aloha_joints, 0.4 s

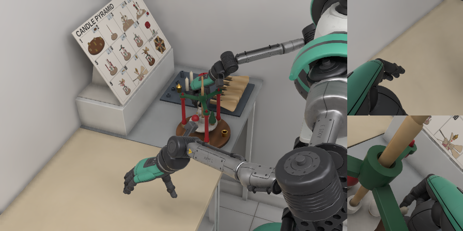R joints 10 42 -35 100 19 -50 34, 466 -217 81, 4 0 -100, 99 12 4, 2, tips 16 34 124, 16 58 126, 7 45 63, -10 42 56, -22 42 51. L joints 63 92 -86 122 49 -41 49, 406 358 227, -1 0 -100, -100 0 1, 96, tips 15 12 123, 21 -106 124, 4 -106 125, -13 -107 122, -28 -104 102. Torso joints 442. Base. Camera 45 1028 1075, 31 -72 -62, -93 -35 -6
[1.101, 1.606, -1.505, 2.134, 0.860, -0.724, 0.862, 1.00, 0.015, 0.012, 0.123, 0.021, -0.106, 0.124, 0.004, -0.106, 0.125, -0.013, -0.107, 0.122, -0.028, -0.104, 0.102, 0.179, 0.738, -0.613, 1.751, 0.334, -0.872, 0.602, 0.02, 0.016, 0.034, 0.124, 0.016, 0.058, 0.126, 0.007, 0.045, 0.063, -0.010, 0.042, 0.056, -0.022, 0.042, 0.051, 0.442, 0.000, 0.000, 0.000]

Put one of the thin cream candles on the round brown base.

[1.101, 1.606, -1.505, 2.134, 0.860, -0.723, 0.861, 1.00, 0.015, 0.012, 0.123, 0.021, -0.106, 0.124, 0.004, -0.106, 0.125, -0.013, -0.107, 0.122, -0.028, -0.104, 0.102, 0.182, 0.738, -0.613, 1.752, 0.336, -0.875, 0.600, 0.05, 0.016, 0.033, 0.124, 0.016, 0.060, 0.126, 0.006, 0.044, 0.064, -0.010, 0.042, 0.056, -0.022, 0.042, 0.051, 0.442, 0.000, 0.000, 0.000]
